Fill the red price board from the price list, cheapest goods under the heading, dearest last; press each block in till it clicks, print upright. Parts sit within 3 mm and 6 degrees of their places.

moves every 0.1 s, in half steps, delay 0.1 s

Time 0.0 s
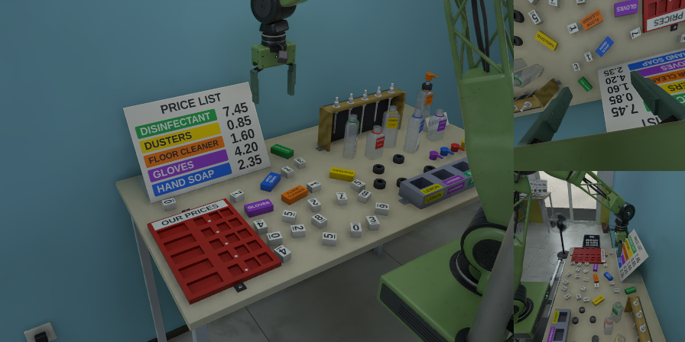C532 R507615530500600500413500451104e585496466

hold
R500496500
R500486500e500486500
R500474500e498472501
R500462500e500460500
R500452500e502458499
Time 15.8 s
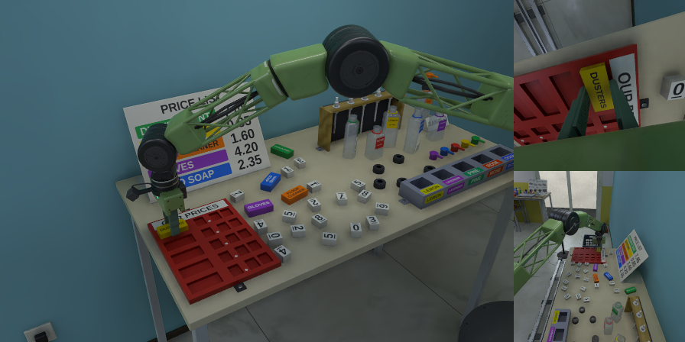C532 R440679463500600500451500587035e545569465

hold
hold
hold
hold
R500484500
R504466498500496500500
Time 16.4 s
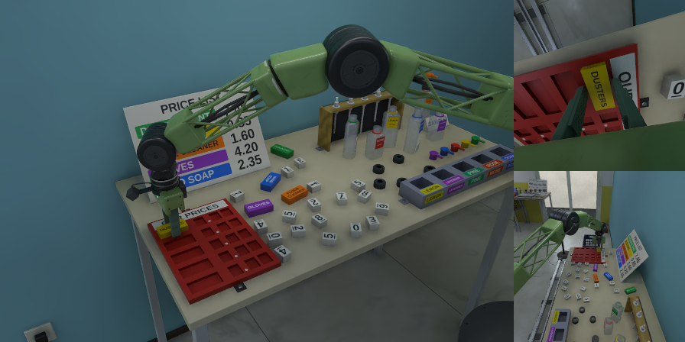C532 R440679462500600500451500587043e545569465

R529454496500474500500
R555460492500450500500
R565470492500430500500
R563486491500420500500
R559496492500418500500
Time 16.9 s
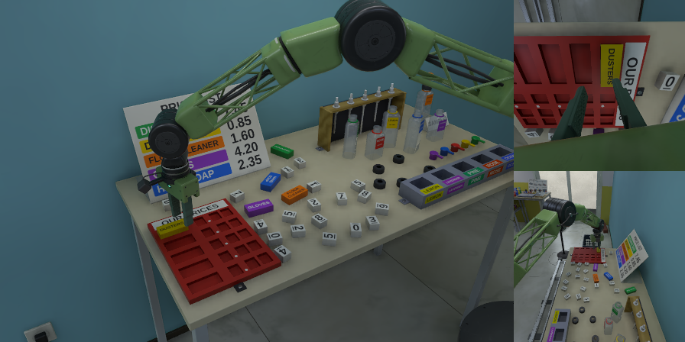C532 R449669461500600500426500567043e551553464

R560496494500416500500
R560498494499416498500
R561502492499416498500
R561502492500416500500
R559498492500416500500
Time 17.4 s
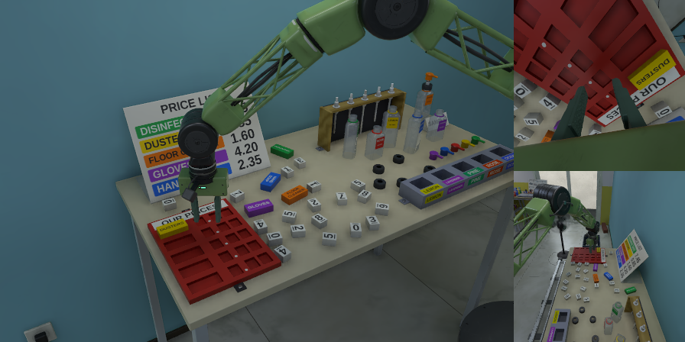C532 R465669459500600500400500496043e559538462

R559498492501416497500
R559500492501416497500
R561500492500416500500
R561500492500418500500
R561500492499418498500
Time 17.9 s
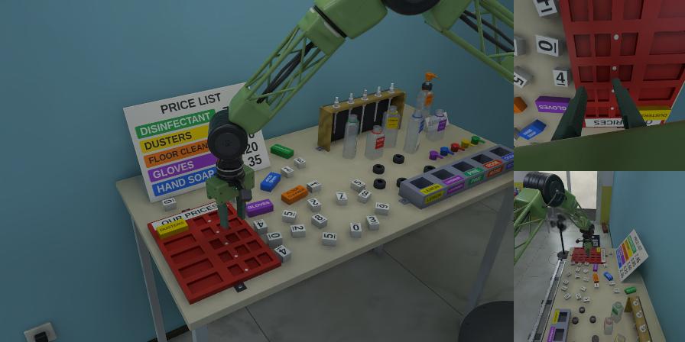C532 R481669457500600500431500427043e565527461

R559500492499416498500
R559502492500416500500
R563508491500420500500
R565514492500428500500
R554522495501448497500
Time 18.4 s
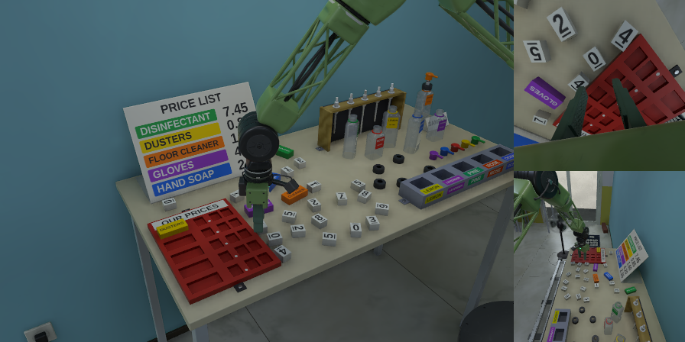C532 R497670454499600500500500400043e572518459

R532526497501472497500
R513522498
R504510500
R502500499500500500500
hold
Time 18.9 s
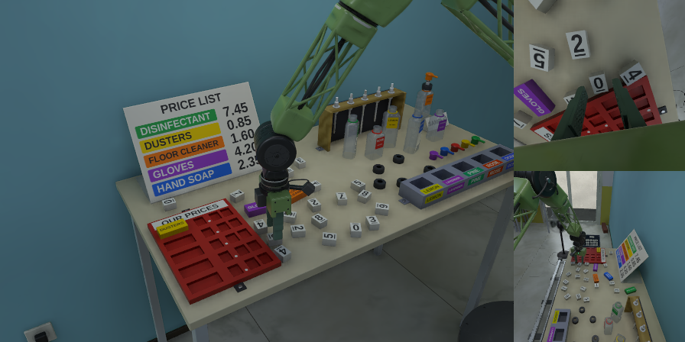C532 R505675454500600500525500403043e572518458

R500500500500500500492
hold
hold
hold
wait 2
R500516500
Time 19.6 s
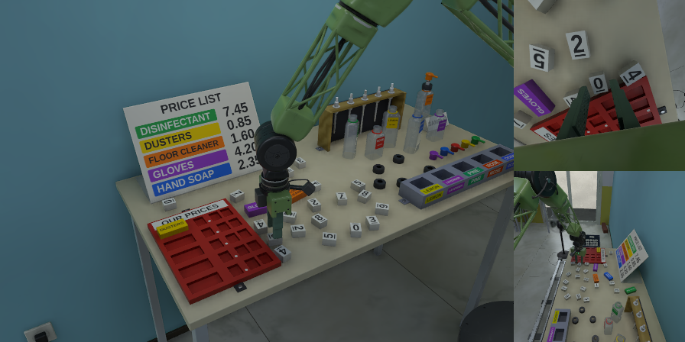C532 R505675454500600500525500403035e572518458

R500532500
R498536501
R498524501
R500510500
hold
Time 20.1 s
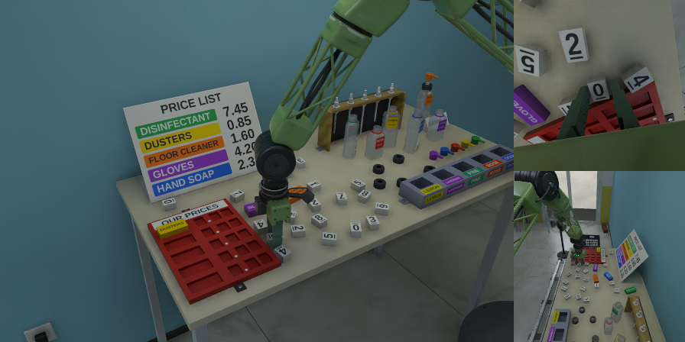C532 R505681454500600500525500403035e569522458

hold
hold
R500500500500500500465
hold
hold
hold
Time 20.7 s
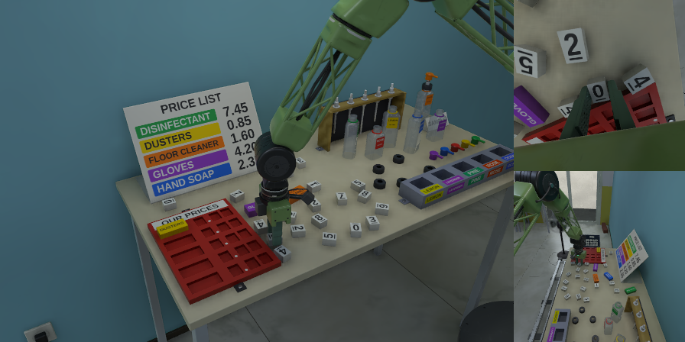C532 R505681454500600500525500403026e569522458

hold
hold
hold
hold
R500484500
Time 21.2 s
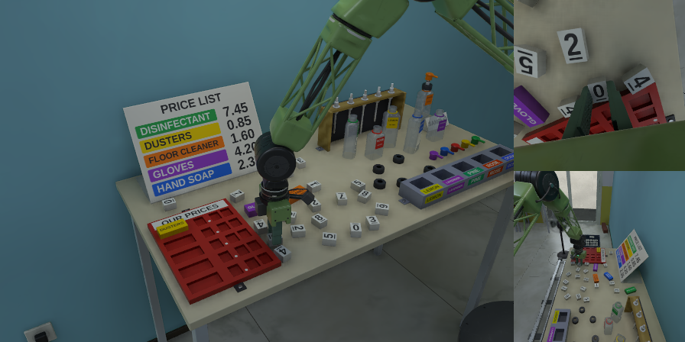C532 R505681454500600500525500403024e569522458

R496468502500498500500
R481448507500486500500
R464444514500468500500
R447458520500446500500
R438480523500430500500
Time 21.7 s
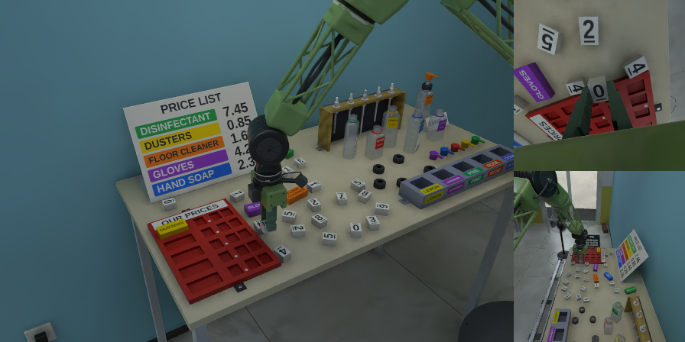C532 R500670456500600500541500409024e572518459

R431494524500422500500
R431498524500420500500
R432498526498420501500
R432502526498420501500
R432502526501420502500
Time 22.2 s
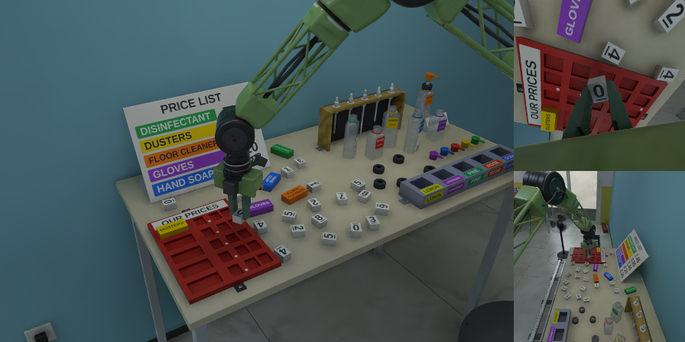C532 R482669462501600499591499458024e566525464

R431500524501420502500
R431502524501420502500
R432504526498420501500
R434510525498426501500
R442520523500446500500
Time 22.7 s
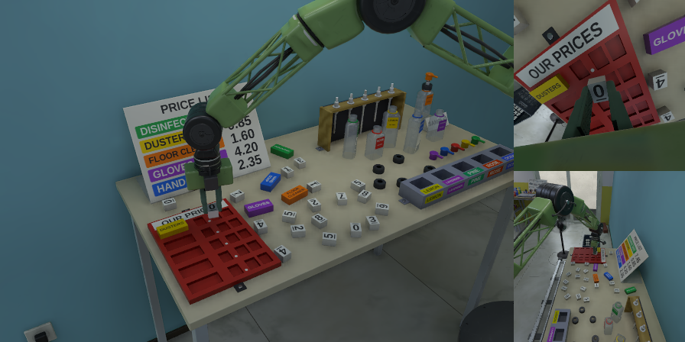C532 R464669469501600500595499530024e559538468

R456526516501468502500
R479528506
R495522503
hold
hold
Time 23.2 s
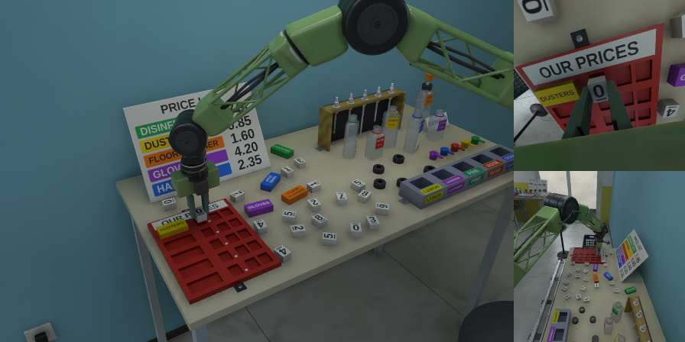C532 R456675472500600500587500549024e553549470

hold
hold
R500508500
R500514500
R500520500
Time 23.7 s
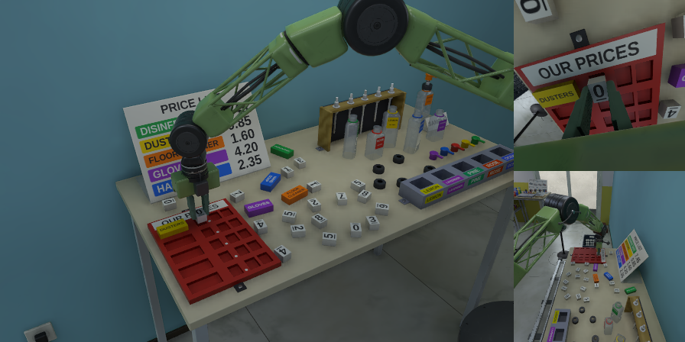C532 R456676472500600500587500549024e553549470

R500520500
R500524500
R500528500
R502528499
R502534499
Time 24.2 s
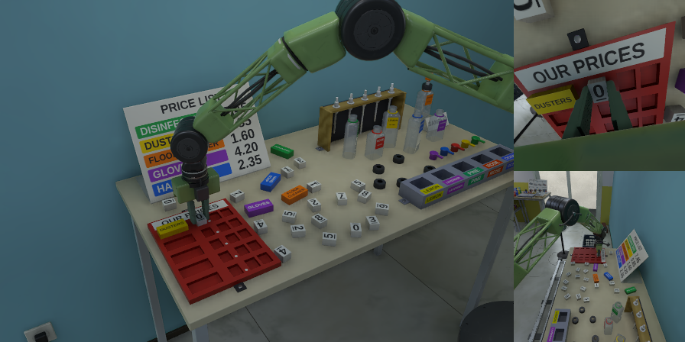C532 R456680472499600500587501549024e552552470

hold
R502530499
R502516499
R502500499
R502498499
R502496499
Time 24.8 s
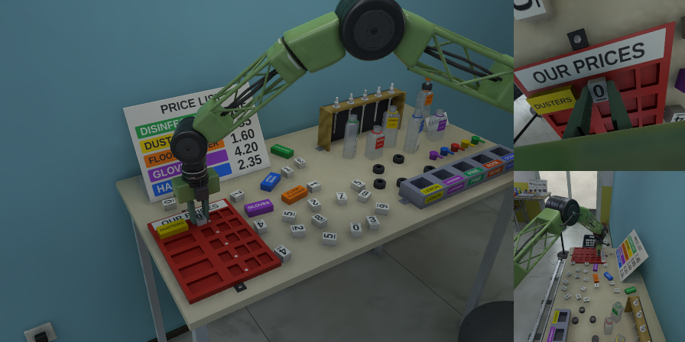C532 R456680472500600500587500549024e552551470

hold
hold
R502496499499498498510
hold
R502496499500500500500
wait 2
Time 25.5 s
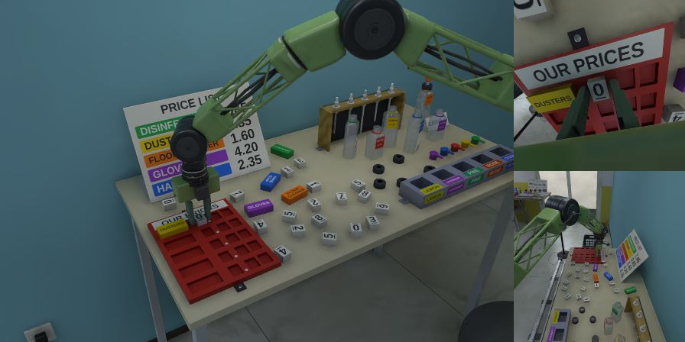C532 R456679472500600500587500549035e552551470

hold
R500484500
R504466500500502500500
R533452499500510500500
R564454499500524500500
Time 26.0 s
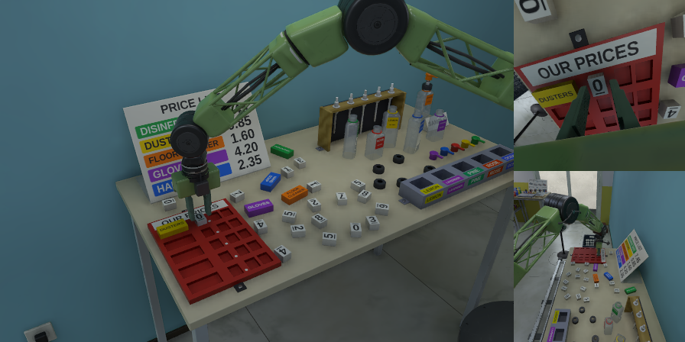C532 R457675472500600500588500548035e553549470

R591466498500542500500
R606486500499556498500
R612498499499562498500
R612498499499564498500
R614498498501566497500
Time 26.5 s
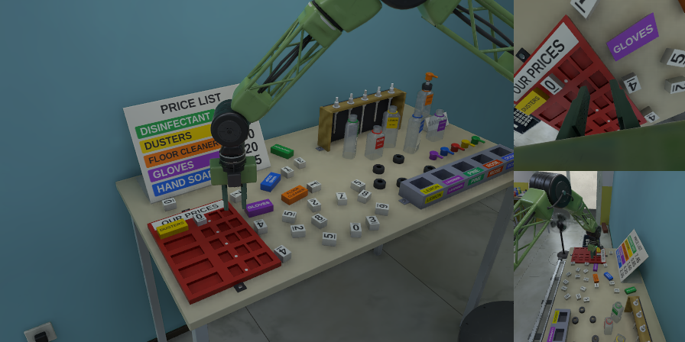C532 R483669471499600500600501505035e565527470

R614500498501566497500
R612500499500564500500
R612500499500564500500
R612500499499564498500
R609504498499562498500
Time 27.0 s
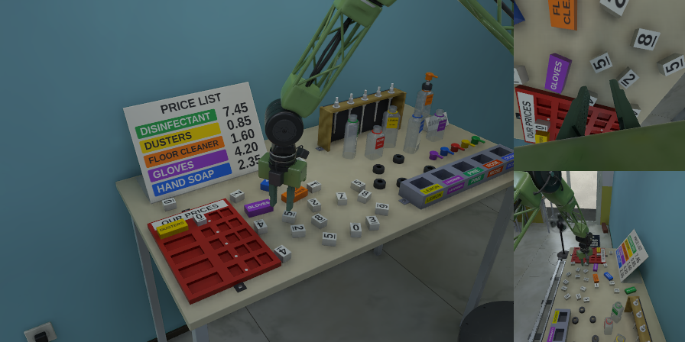C532 R513669471499600500585501448035e577511470

R601510500501552497500
R587518499501538497500
R557524498499520498500
R531524500499508498500
R512516501
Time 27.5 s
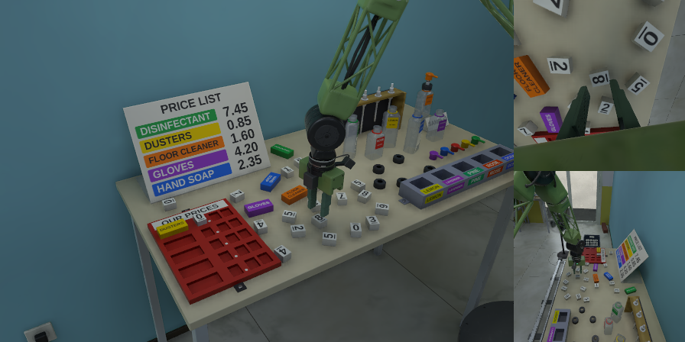C532 R534673471500600500562500421035e583504470

hold
R500500500500500500500
hold
R499500498500500500508
hold
hold
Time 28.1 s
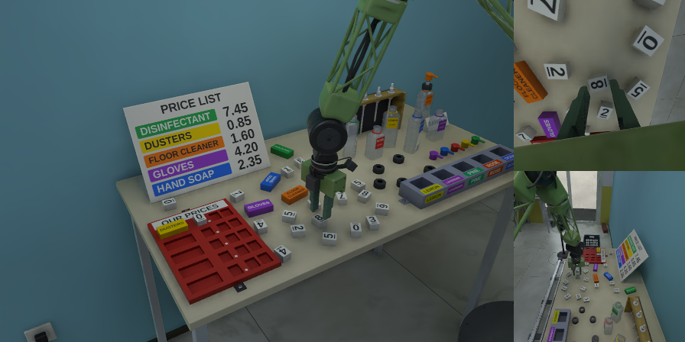C532 R535674471500600500561500421035e582505470

hold
hold
hold
R499518503
R499532503
R498534501
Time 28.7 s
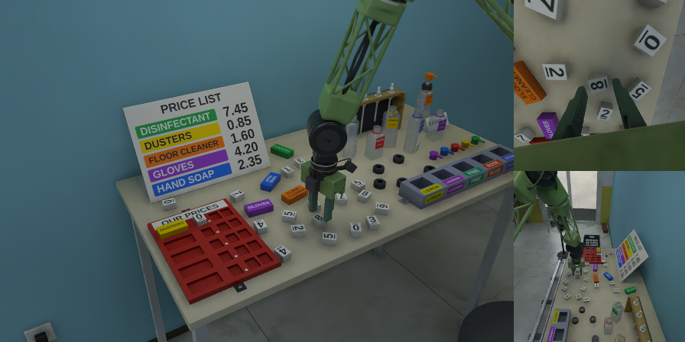C532 R535676471500600500561500421043e581506470

R500522500
R500512500
hold
hold
hold
R500500500500502500460
